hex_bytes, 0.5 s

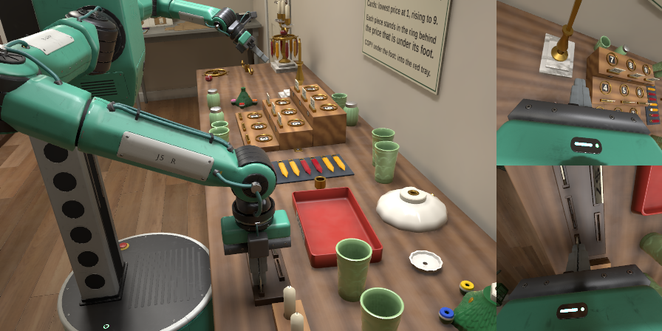R -14 513 570, 1 100 0, 99 -1 11, 1. L 40 368 1604, 69 70 -16, 5 -27 -96, 0. Base. Camera 1313, -3 46 89, 100 6 0

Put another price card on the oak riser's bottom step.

81080D7FF800800800FFF800800800800800800FF0800800800
